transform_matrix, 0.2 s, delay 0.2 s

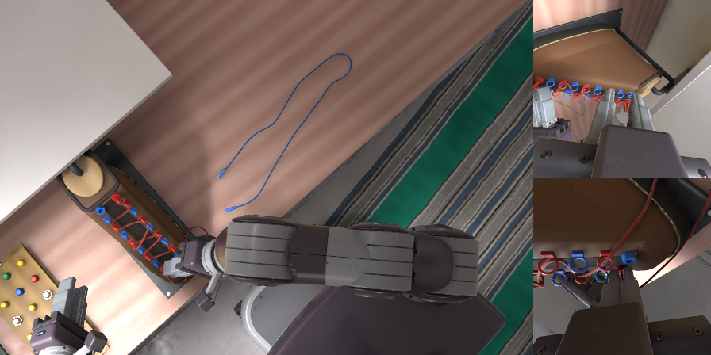R 373 138 950, 41 61 -68, -69 -28 -66, 5. L 457 262 1107, 57 -56 -60, 70 -5 71, 21. Base. Camera 258 -5 2266, 8 -9 -99, -73 -69 0
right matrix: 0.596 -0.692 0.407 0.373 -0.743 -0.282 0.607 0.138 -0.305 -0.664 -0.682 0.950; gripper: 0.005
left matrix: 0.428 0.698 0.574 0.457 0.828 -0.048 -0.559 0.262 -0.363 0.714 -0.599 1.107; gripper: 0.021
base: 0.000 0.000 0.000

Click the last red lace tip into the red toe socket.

right matrix: 0.598 -0.688 0.412 0.372 -0.741 -0.279 0.611 0.137 -0.305 -0.671 -0.676 0.950; gripper: 0.020
left matrix: 0.428 0.698 0.574 0.457 0.828 -0.048 -0.559 0.262 -0.362 0.715 -0.598 1.108
